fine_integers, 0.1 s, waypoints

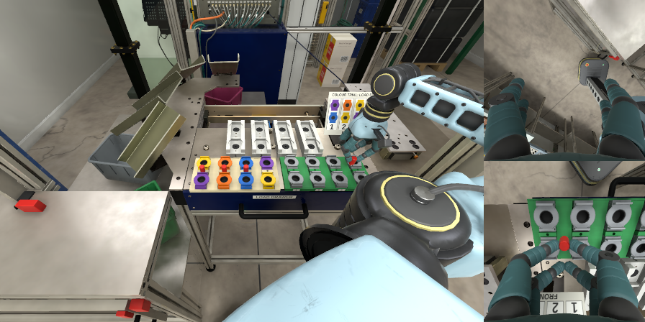R 202 -572 74, 0 1 -100, 67 75 1, 11, tips 19 -13 130, 19 14 130, -19 7 128, -19 -6 128. L 327 464 448, 0 0 -100, 0 -100 0, 112, tips 19 66 131, 19 -66 131, -19 -66 131, -19 66 131. Base. Head -42 48. Camera 109 -53 505, 50 -45 -74, -67 -74 0
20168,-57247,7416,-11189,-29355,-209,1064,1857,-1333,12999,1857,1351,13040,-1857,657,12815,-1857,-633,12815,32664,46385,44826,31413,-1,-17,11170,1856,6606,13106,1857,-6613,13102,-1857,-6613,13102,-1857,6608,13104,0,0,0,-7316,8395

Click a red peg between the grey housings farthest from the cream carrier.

18539,-59136,6705,-11264,-29284,45,0,1857,-646,12721,1857,178,12549,-1857,312,12573,-1857,-295,12580,32691,46388,44822,31412,0,-10,11170,1856,6606,13106,1857,-6613,13102,-1857,-6613,13102,-1857,6608,13104,-31,10,-2,-7160,8319
